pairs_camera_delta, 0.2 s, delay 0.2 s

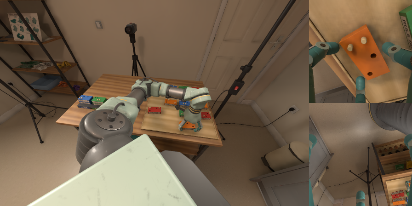R 378 283 114, 0 71 71, -57 -58 58, 142, tips 0 -82 147, 71 41 147, -71 41 147. L 202 140 626, 0 71 71, 5 -71 70, 77, tips 0 47 147, 40 -23 147, -40 -23 147. Base. Head 55 45. Camera 577, 0 -71 -71

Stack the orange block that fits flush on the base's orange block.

R: position x=+0 y=+0 z=+0 rotation rx=+0.0 ry=+0.0 rz=+0.0 | L: position x=+0 y=+5 z=+4 rotation rx=+0.0 ry=+0.0 rz=+0.0 grip=+1 thumb thumb_x=+0 thumb_y=+0 thumb_z=+0 index index_x=+0 index_y=-1 index_z=+0 middle middle_x=-1 middle_y=+0 middle_z=+0 | base forward=+0 left=+0 turn_left=+0.0
